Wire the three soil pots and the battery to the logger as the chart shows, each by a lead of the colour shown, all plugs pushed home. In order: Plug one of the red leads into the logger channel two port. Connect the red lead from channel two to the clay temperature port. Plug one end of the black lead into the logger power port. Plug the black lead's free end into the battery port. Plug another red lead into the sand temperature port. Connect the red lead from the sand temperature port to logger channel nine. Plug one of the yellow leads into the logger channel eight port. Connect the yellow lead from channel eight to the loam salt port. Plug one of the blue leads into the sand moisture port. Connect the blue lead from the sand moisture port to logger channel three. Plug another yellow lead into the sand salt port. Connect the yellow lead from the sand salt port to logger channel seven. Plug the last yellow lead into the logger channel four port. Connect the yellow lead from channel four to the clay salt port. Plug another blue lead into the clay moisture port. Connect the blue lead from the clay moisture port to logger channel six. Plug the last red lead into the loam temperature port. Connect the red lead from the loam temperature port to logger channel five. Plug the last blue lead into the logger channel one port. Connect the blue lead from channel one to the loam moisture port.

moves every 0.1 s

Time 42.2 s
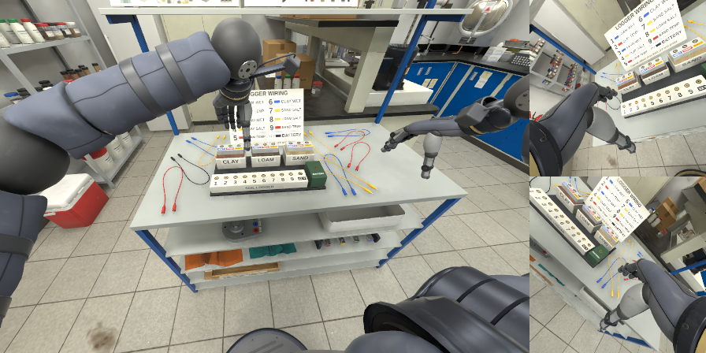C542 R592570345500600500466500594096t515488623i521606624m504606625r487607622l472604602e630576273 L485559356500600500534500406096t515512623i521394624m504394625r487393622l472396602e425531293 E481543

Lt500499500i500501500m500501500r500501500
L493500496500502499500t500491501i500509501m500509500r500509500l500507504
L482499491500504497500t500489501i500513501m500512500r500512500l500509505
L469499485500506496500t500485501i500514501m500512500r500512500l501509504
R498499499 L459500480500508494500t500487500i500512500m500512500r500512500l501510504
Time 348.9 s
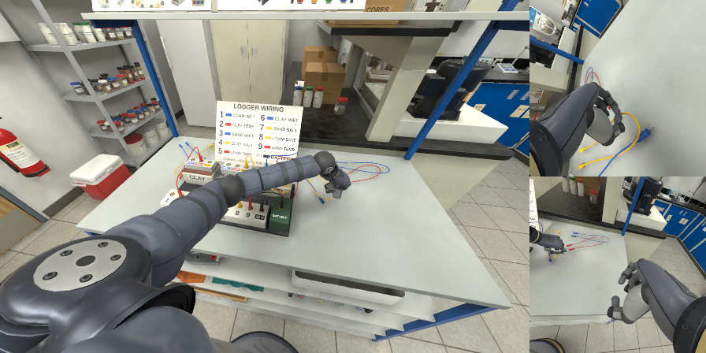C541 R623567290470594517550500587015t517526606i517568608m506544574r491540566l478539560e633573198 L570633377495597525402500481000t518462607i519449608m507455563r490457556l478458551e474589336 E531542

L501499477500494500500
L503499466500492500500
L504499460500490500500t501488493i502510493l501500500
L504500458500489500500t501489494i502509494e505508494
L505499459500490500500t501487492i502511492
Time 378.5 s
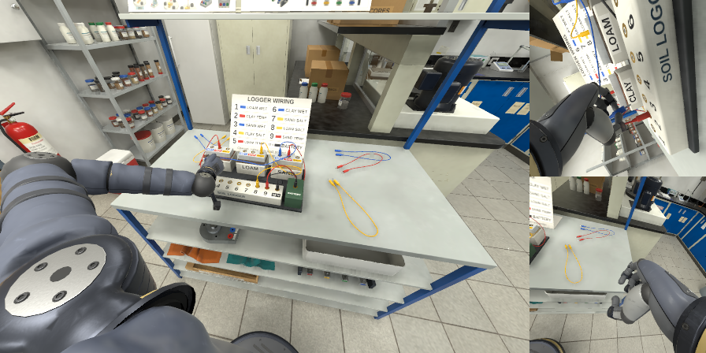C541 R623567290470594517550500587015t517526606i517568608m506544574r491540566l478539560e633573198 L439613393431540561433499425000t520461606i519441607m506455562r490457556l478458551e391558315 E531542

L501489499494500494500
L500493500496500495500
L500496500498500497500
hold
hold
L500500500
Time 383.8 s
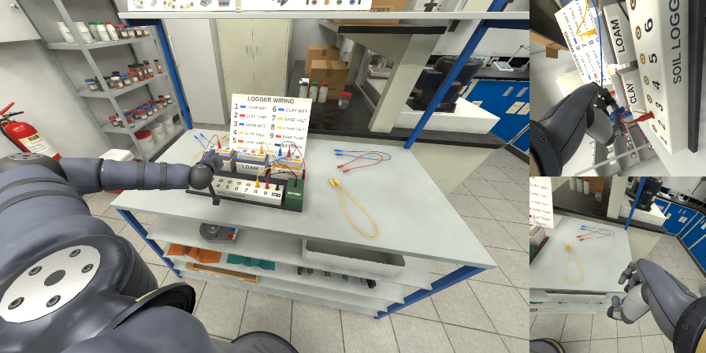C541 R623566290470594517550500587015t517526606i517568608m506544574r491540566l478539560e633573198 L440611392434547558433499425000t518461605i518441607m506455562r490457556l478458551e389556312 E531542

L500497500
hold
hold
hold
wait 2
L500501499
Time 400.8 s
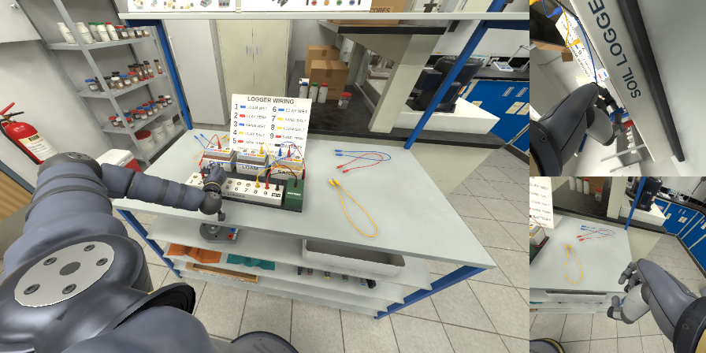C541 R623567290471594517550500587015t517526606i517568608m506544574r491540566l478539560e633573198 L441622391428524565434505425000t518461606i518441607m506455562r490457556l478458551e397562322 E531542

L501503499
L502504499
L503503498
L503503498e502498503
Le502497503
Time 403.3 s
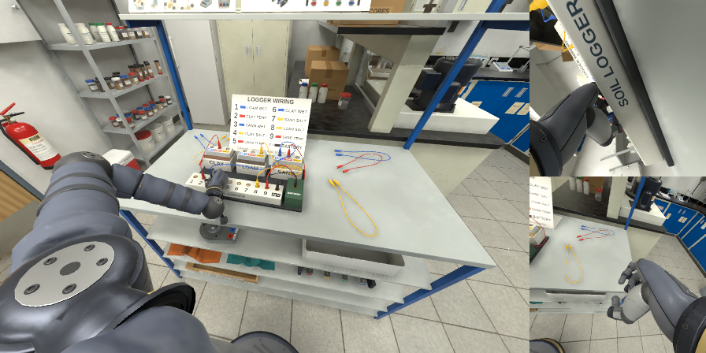C541 R623567290470594518550500587015t517526606i517568608m506544574r491540566l478539560e633573199 L441627391428524565434506425000t513461605i518440608m506455562r490457556l478458551e401564325 E531542

hold
hold
L500508501
L499508502
L498508500
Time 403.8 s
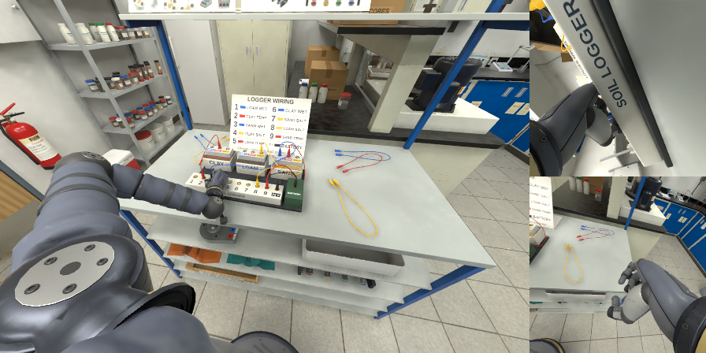C541 R623567290470594518550500587015t517526606i517568608m506544574r491540566l478539560e633573199 L441628391428524565434506425000t513461605i518441608m506455562r490457556l478458551e401564325 E531542

L498506499
L498505497
L499505496
L501506496
L503506496
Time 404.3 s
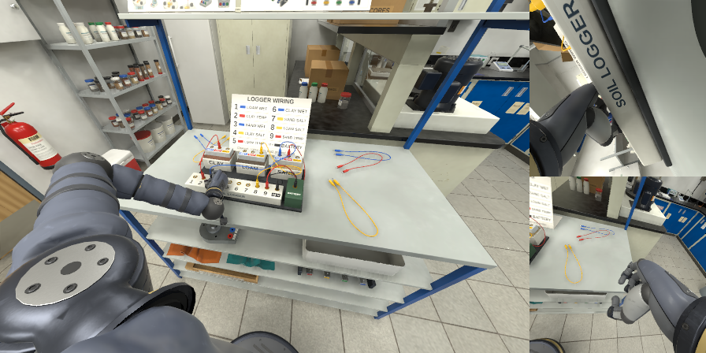C541 R623567290470594517550500587015t517526606i517568608m506544574r491540566l478539560e633573198 L441628390428524565434506425000t514461605i518440608m506455562r490457556l478458551e401564324 E531542

L504506497
L505506499
L504506500
L502506502
L501506502
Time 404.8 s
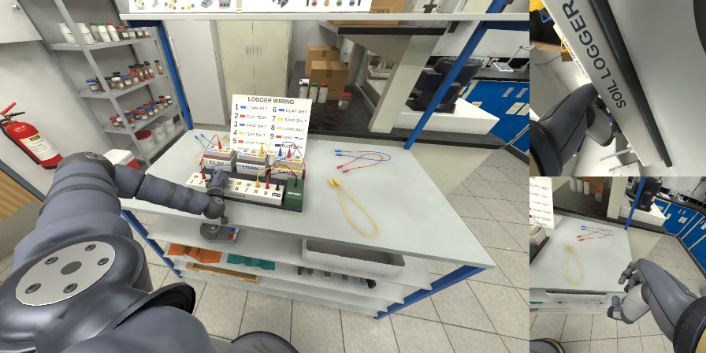C541 R623567290471594518550499587015t517526606i517568608m506544574r491540566l478539560e633573199 L442628391428524565434506425000t514461606i518441608m506455562r490457556l478458551e401564326 E531542

L499507502
L499507500
L500506498
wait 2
Lt507484490
hold
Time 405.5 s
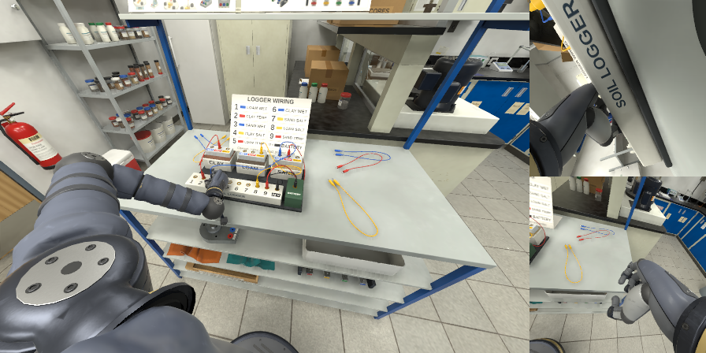C541 R623567290470594518550500587015t517526606i517568608m506544574r491540566l478539560e633573199 L441628391428524565434506425000t514461605i518441608m506455562r490457556l478458551e401564325 E531542

Lt506488493i503512493
L501504499t502496498i501504498
L501501498t500501500i500499500
Lt499502500i499498500
Lt499504500i499497499
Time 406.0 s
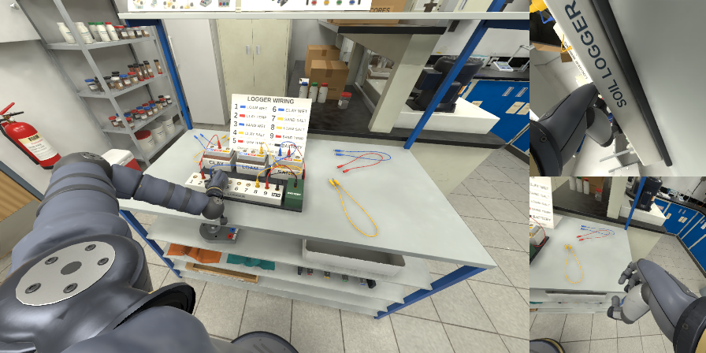C541 R623567290471594517550500587015t517526606i517568608m506544574r491540566l478539560e633573198 L442628390428524565434505425001t514462605i518439608m506455562r490457556l478458551e401564324 E531542

Lt499505500i499496499
L501500500t501507502i499495500m500501505r500502504l501502502
L501495500t502506502i499496500m500502507r500501504l501503503
L502489499t503504500m500501508r500502507l500502505
L502482498i500501500m500500506
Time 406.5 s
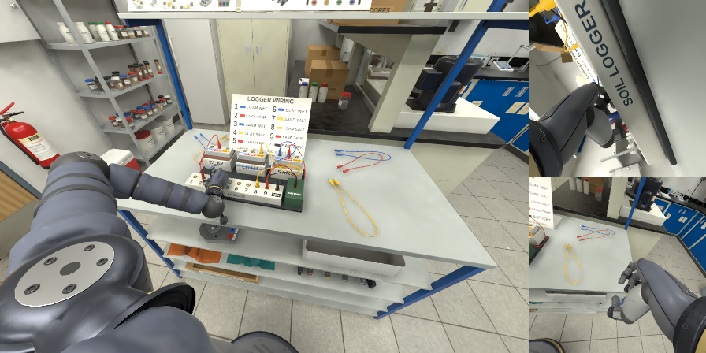C541 R623567290470594517550500587015t517526606i517568608m506544574r491540566l478539560e633573198 L442624389428524565434505425010t516470606i517433608m506456570r490459562l478461555e400563323 E531542

L503477497500500500500m500500505r500500504l500500503
L505471495498501499500t501500500r500500502
L506464496497501498500t501503501i500498500r500500502l501500502
L507457495496501497500
L508451495494501496500l501500502
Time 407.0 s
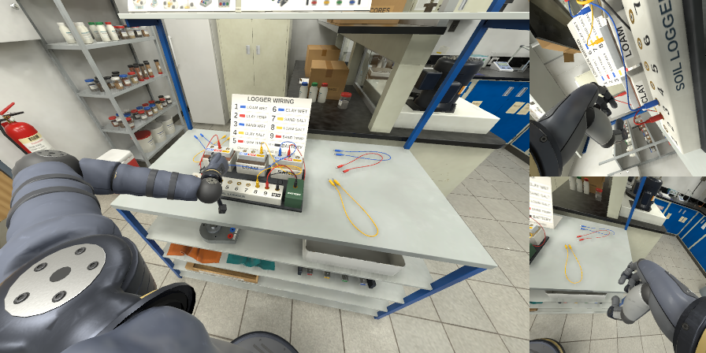C541 R623567290470594517550500587015t517526606i517568608m506544574r491540566l478539560e633573198 L445608388430529565433504426013t517473607i517433608m506457574r490459565l479461558e393558317 E531542

L510448495492501494500t500501500r500500501l500500501
L511449495491502493500l500500501
L513457494488503491500
L515467493486503490500
L516476493486503489500
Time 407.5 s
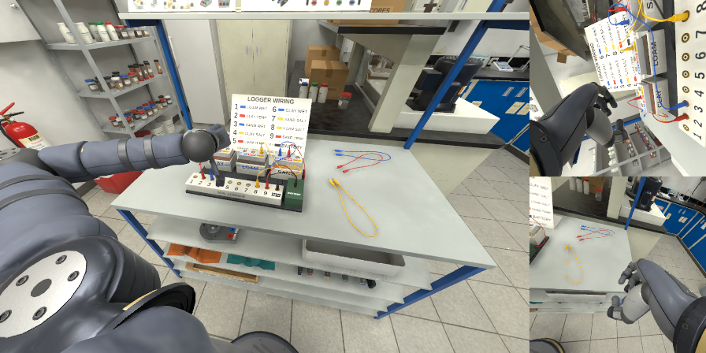C541 R623567290470594517550500587015t517526606i517568608m506544574r491540566l478539560e633573198 L453582384440555559429499429014t517473607i517432608m506457574r490459566l479461560e389554313 E531542

L516482493486503489500
L516486493486503489500
L516490493485503489500
L516492493485503489500
L515494493486503489500
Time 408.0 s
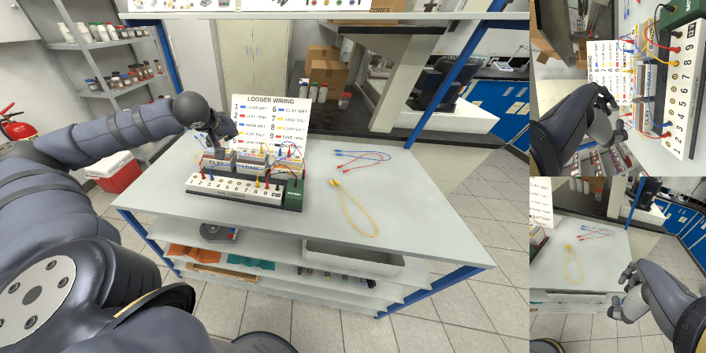C541 R623567290471594517550500587015t517526606i517568608m506544574r491540566l478539560e633573198 L463577379458580543425496434014t517473607i517432608m506457574r490459566l479461560e391551315 E531542

L515496493486503489500e504494503
L515497494486503489500e505494504
L515498494486503489500e505495504
L515499494485503490500
L516499494486503489500
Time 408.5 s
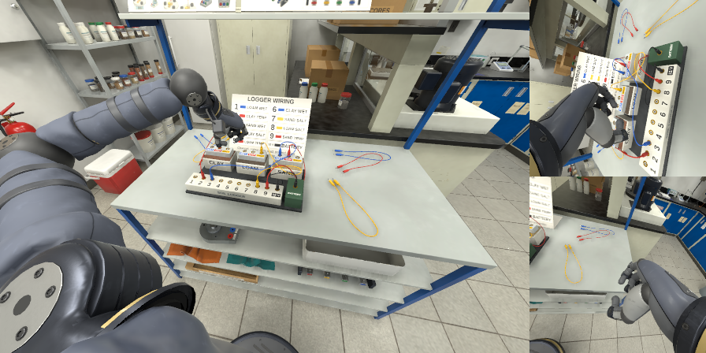C541 R623567290471594517550500587015t517526606i517568608m506544574r491540566l478539560e633573198 L473576375478595521420495440014t517473607i517432608m506457574r490459566l479461560e394549318 E531542

L516501494486503489500
L515501493486503489500
L515500493486504489500
L516501494486504489500
L517502494485503489500
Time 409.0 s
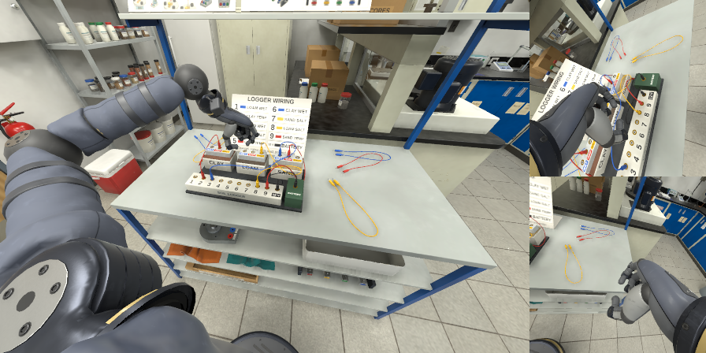C541 R623567290471594517550500587015t517526606i517568608m506544574r491540566l478539560e633573198 L483577370500600494415497447014t517473607i517432608m506457574r490459566l479461560e396549320 E531542

L517503493485503489500
L518505493486503490500
L517507493489502491500
L515509493491502493500
L511508495494501495500
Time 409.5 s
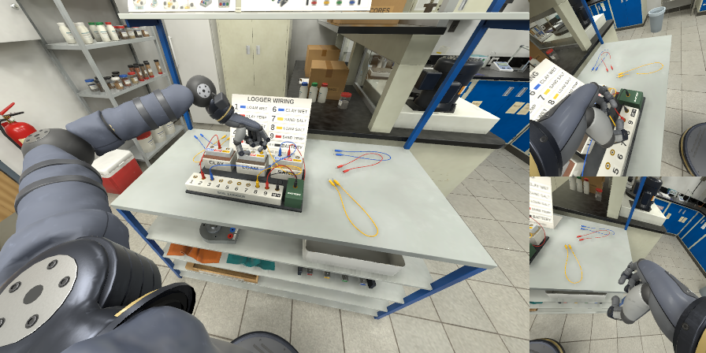C541 R623567290471594517550500587015t517526606i517568608m506544574r491540566l478539560e633573198 L492580366515595473413500451014t517473607i517432608m506457574r490459566l479461560e399550324 E531542

L507506497497500497500
L503503498498500499500
hold
L500500500
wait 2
B500500503
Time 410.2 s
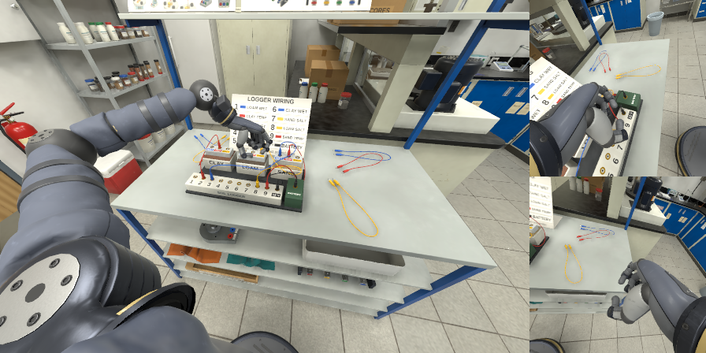C541 R623567290470594517550500587015t517526606i517568608m506544574r491540566l478539560e633573198 L494581365517594470413500451014t517473607i517432608m506457574r490459566l479461560e400550324 E531542

B500500512
B500500526
R499500501 B500500539
R498499502 L498500501 B500500550
L498500501 B500500559
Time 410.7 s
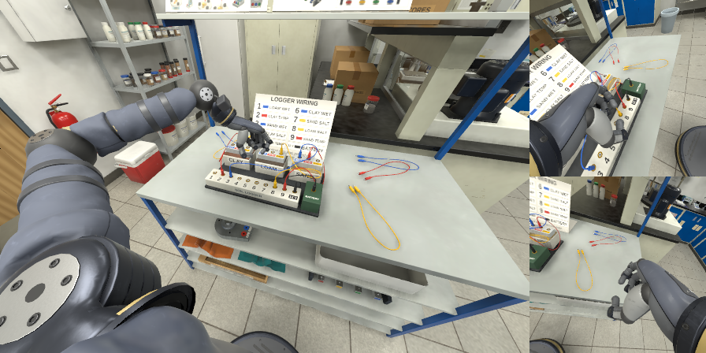C541 R623567290470594517550500587015t517526606i517568608m506544574r491540566l478539560e632573195 L494581365517594470413500451014t517473607i517432608m506457574r490459566l479461560e402550326 E531542

L498500500 B500500567
R499500500 B500500571
B500500573
B500500572
B500500570
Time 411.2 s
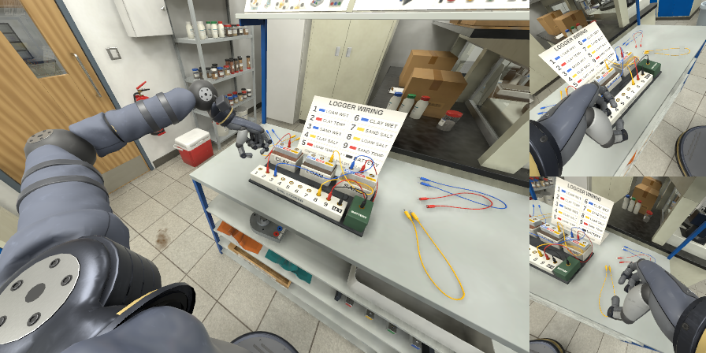C541 R623567290470594517550500587015t517526606i517568608m506544574r491540566l478539560e632573195 L493581365517594470413501451014t517473607i517432608m506457574r490459566l479461560e402550326 E531542

B500500564
B500500556
B500500547
R501500499 B500500536
B500500523
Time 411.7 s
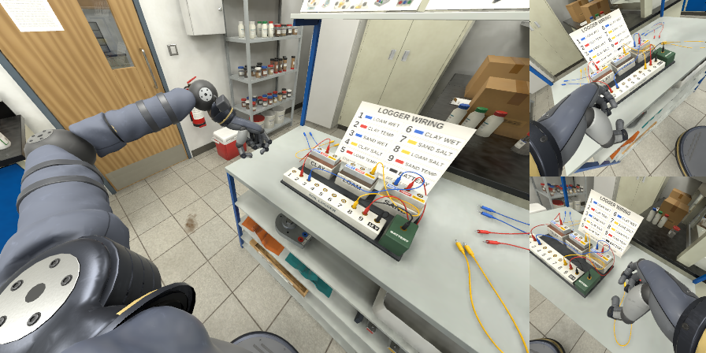C541 R623567290471594517550500587015t517526606i517568608m506544574r491540566l478539560e633573199 L493581365517594470413501451014t517473607i517432608m506457574r490459566l479461560e400550324 E531542

R501500498 L502499499
R502500498 L503499499 B507500501
B520500500
B534500501
B546500501
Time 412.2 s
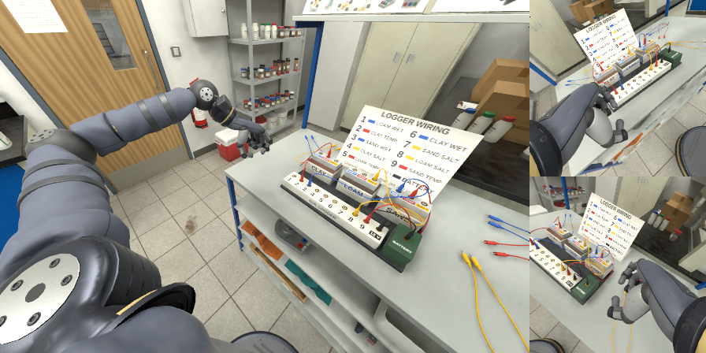C541 R624566290471594518550499586015t517526606i517568608m506544574r491540566l478539560e632573197 L494581365517594471413501451014t517473607i517432608m506457574r490459566l479461560e399550323 E531542

B554500502
B556500502
R500500499 B553500502
L499499498 B547500502
B537500502
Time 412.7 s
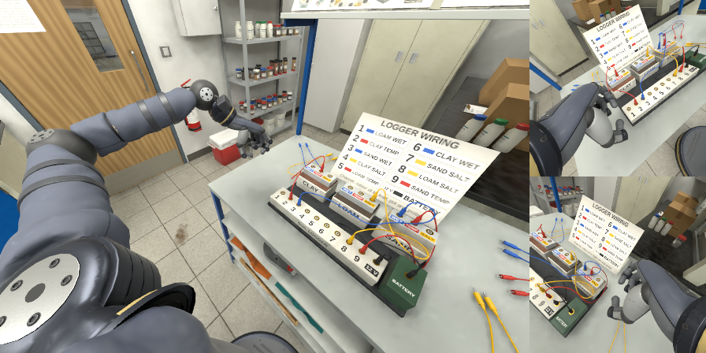C541 R623567290470594517550500587015t517526606i517568608m506544574r491540566l478539560e632573198 L494581365517594470413500451014t517473607i517432608m506457574r490459566l479461560e399550324 E531542

B523500501
B509500500
hold
hold
hold
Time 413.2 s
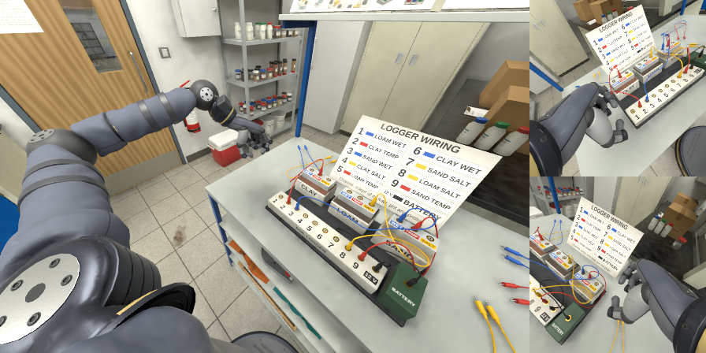C541 R623566290471594518550499587015t517526606i517568608m506544574r491540566l478539560e633573199 L494581365517594470413501451014t517473607i517432608m506457574r490459566l479461560e400550325 E531542

hold
hold
hold
hold
E497500
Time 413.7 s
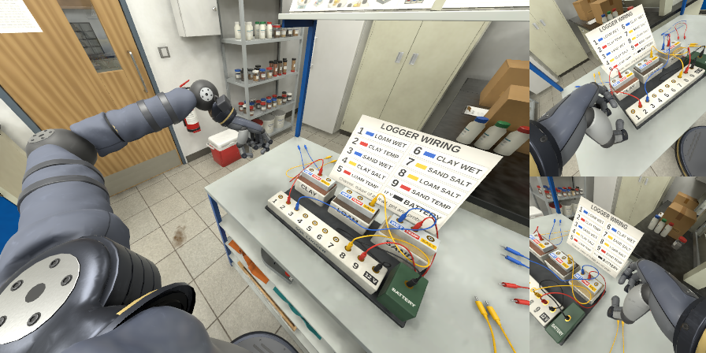C541 R623567290471594517550500587015t517526606i517568608m506544574r491540566l478539560e633573198 L494581365517594470413500451014t517473607i517432608m506457574r490459566l479461560e400550324 E531542

E481500
E452500
E417500
E388500
E371500
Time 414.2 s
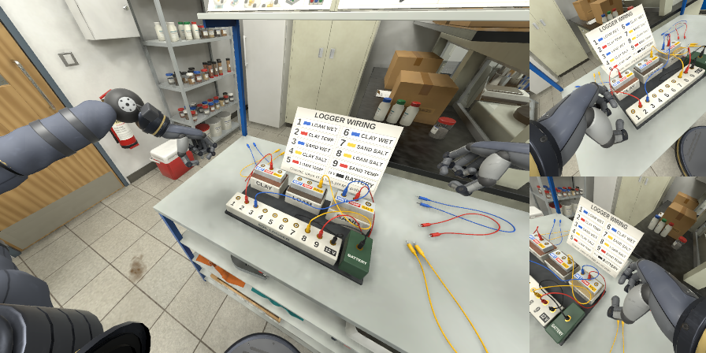C541 R593567331466594505515500599015t517526606i517568608m506544574r491540566l478539560e636573249 L445581353527594479437500423014t517473607i517432608m506457574r490459566l479461560e373550280 E510542

E369500
E381500
E407500
E443500
hold
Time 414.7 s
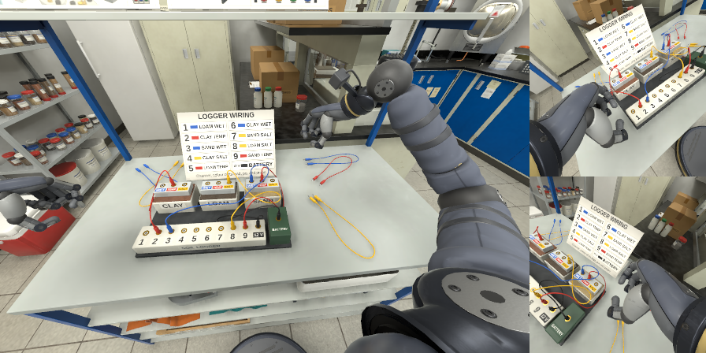C541 R529567363468594487462500593015t517526606i517568608m506544574r491540566l478539560e608573315 L391581307534594495485500401014t517473607i517432608m506457574r490459566l479461560e365550207 E479542

hold
hold
hold
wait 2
R507508501500503498500
R514516502501507495500
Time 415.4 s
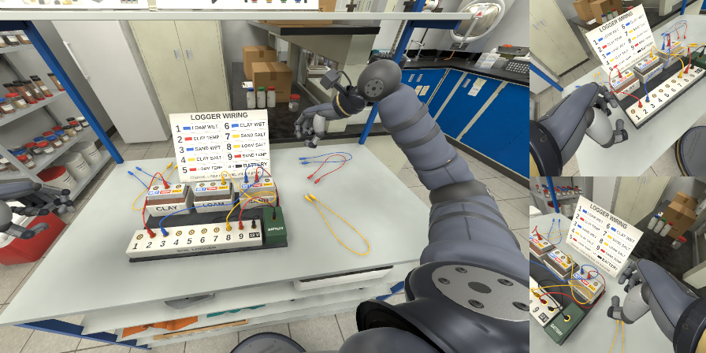C541 R528568364469594487462500593015t517526606i517568608m506544574r491540566l478539560e607573316 L389581305534594496487500401014t517473607i517432608m506457574r490459566l479461560e366550205 E478542

R519522503501510493500
R522526503501512492500
R521527503501513491500
R519525503501513491500
R517523503501513491500
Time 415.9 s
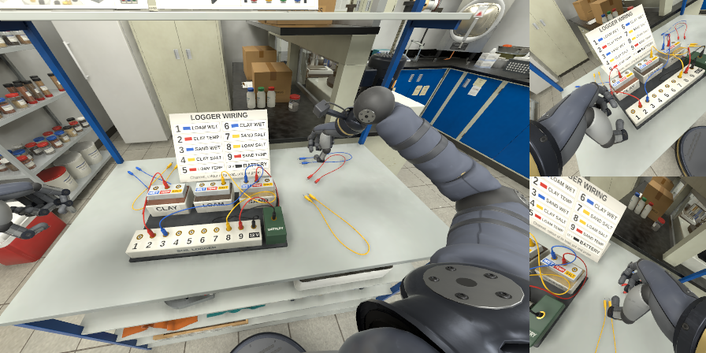C541 R539582366482598495484502599015t517526606i517568608m506544574r491540566l478539560e615570308 L389581305534594496487500401014t517473607i517432608m506457574r490459566l479461560e366550205 E478542

R516523503501513491500
R517527503501512491500
R519532503501511491500
R521535504501509493500
R522536504501507496500
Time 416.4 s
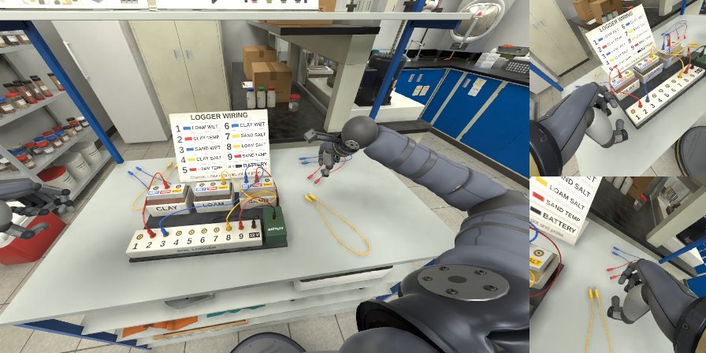C541 R550598369497600499506501600015t517526606i517568608m506544574r491540566l478539560e618570304 L389581305534594496487500401014t517473607i517432608m506457574r490459566l479461560e366550205 E478542

R519531503501504498500
R515524502500502498500
R510516502
R505510501
R502505501
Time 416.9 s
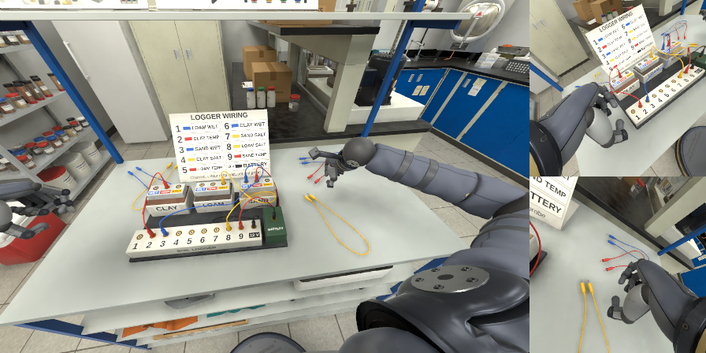C541 R557610370500600500510500599015t517526606i517568608m506544574r491540566l478539560e622566299 L389581305534594496487500401014t517473607i517432608m506457574r490459566l479461560e366550205 E478542

R501501500
hold
hold
hold
R497509503500502500500
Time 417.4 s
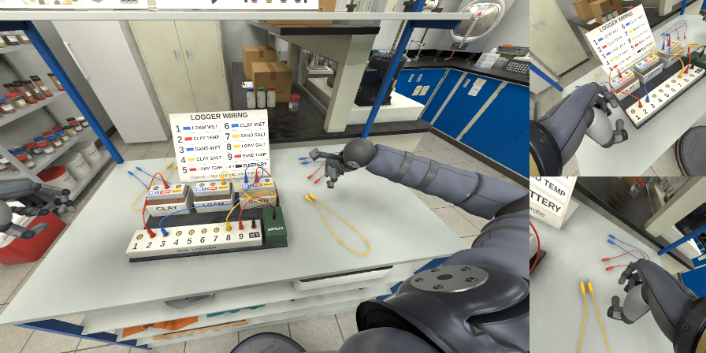C541 R558611370500600500511500599015t517526606i517568608m506544574r491540566l478539560e622566299 L389581305534594496487500401014t517473607i517432608m506457574r490459566l479461560e366550205 E478542

R494519506500503500500
R492528508500504500500
R492533508501505499500
R492536507501504499500
R493536506500503500500
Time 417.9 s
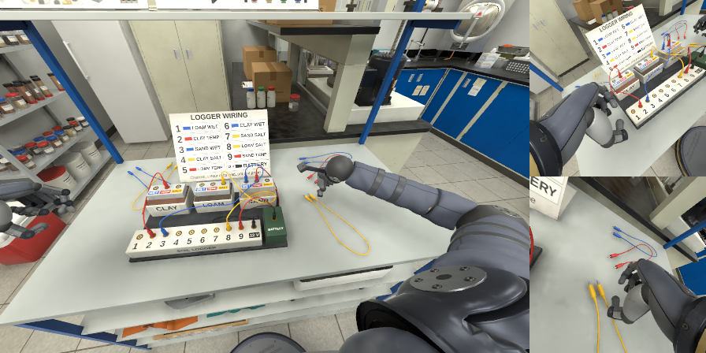C541 R553628374500600500518500598015t517526606i517568608m506544574r491540566l478539560e616580303 L389581305534594496487500401014t517473607i517432608m506457574r490459566l479461560e366550205 E478542

R494530505500502500500
R496524503
R498519502
R500516500
R500512499
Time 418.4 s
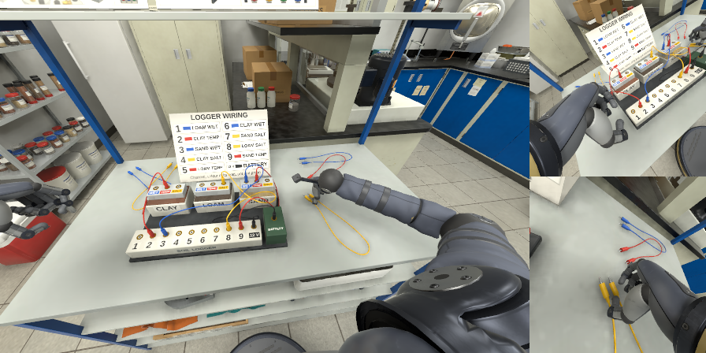C541 R552640375501600500519500598015t517526606i517568608m506544574r491540566l478539560e612587303 L389581305534594496487500401014t517473607i517432608m506457574r490459566l479461560e366550205 E478542

R500510500
R500507500
R500505500500501500500t500503500i500496500
R500502500500508500500t500504500i500495500
R500502499500514500500e491508505
